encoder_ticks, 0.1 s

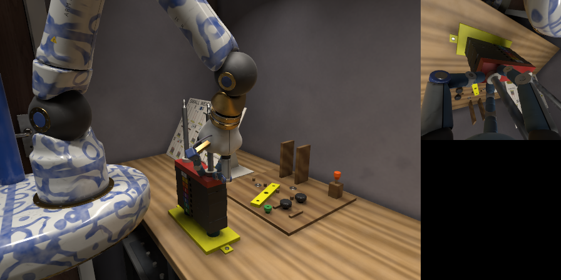R joints 49 17 7 127 26 54 -140, 336 -124 186, 8 45 -89, 17 87 46, 27, tips 0 -20 133, 20 10 151, -20 10 151. Torso joints 578. Base. Camera 21 -615 431, 52 81 -28, 84 -54 -3
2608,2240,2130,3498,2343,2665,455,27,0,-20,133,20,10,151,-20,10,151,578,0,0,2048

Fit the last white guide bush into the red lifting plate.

2606,2245,2131,3500,2343,2657,455,11,0,-20,133,8,7,147,-8,6,147,577,0,0,2048
